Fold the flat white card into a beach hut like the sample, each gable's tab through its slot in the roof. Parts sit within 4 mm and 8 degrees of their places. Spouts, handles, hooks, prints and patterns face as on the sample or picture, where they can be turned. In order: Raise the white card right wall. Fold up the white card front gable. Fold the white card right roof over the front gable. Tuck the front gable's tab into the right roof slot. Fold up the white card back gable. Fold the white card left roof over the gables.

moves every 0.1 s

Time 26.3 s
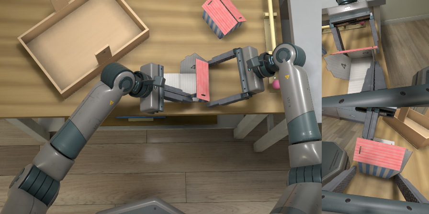C576 R536817346424565492490501600113e595771267 L525811334572570500501499400001e427769265

R490500498499511500500e494511483
R493500499500508501500
hold
R497500499
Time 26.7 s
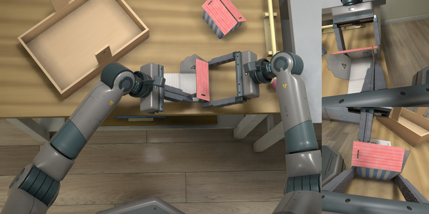C576 R534817346423564499499501600113e593774262 L525811334572570500501499400001e427769265

hold
hold
hold
hold
R499499498500500499477
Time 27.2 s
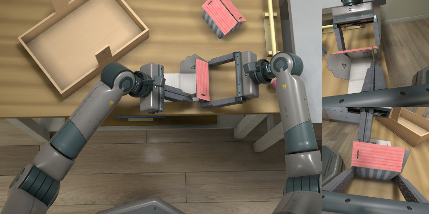C576 R534817346423564499499501600111e593774262 L525811334572570500501499400001e427769265

hold
hold
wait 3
R500499499500500500497 L500500499501500500540
L498499499501500500540
